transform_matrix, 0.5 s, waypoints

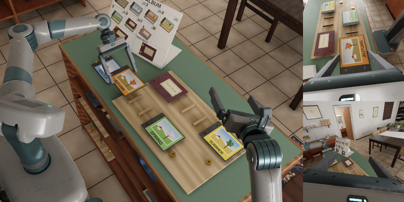R 643 -138 408, 52 80 -29, 76 -59 -28, 128. L 578 395 91, -2 -61 -79, -100 4 0, 119. Camera 43 -453 1159, 40 47 -78, 79 -62 3
right matrix: 0.396 0.756 0.521 0.643 0.069 -0.590 0.804 -0.138 0.916 -0.283 -0.286 0.408; gripper: 0.128
left matrix: -0.030 -0.999 -0.023 0.578 -0.790 0.038 -0.612 0.395 0.613 0.000 -0.790 0.091; gripper: 0.119

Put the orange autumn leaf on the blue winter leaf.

left matrix: -0.032 -0.999 -0.035 0.584 -0.793 0.047 -0.608 0.545 0.609 0.008 -0.793 0.075; gripper: 0.109
